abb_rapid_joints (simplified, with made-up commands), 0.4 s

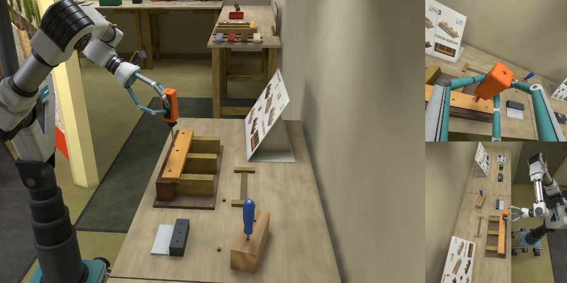R joints 139 13 -102 120 -99 95 26, 492 -1 319, 79 -23 -57, -26 -96 2, 34, tips 0 -36 198, 6 14 195, -16 11 197. Torso joints 331. Base. Camera 699 -1231 815, -5 89 -45, 100 4 -2
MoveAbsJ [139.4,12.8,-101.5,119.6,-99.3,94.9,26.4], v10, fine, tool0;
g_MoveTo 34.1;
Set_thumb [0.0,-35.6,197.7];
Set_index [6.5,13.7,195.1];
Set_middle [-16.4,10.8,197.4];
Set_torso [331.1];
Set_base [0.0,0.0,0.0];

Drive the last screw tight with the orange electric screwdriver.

MoveAbsJ [140.0,11.5,-108.5,121.2,-96.9,98.6,37.2], v200, fine, tool0;
g_MoveTo 18.8;
Set_thumb [1.0,7.8,183.7];
Set_index [-0.5,-18.3,186.1];
Set_middle [-2.4,-12.2,189.4];
Set_base [0.0,0.2,0.0];
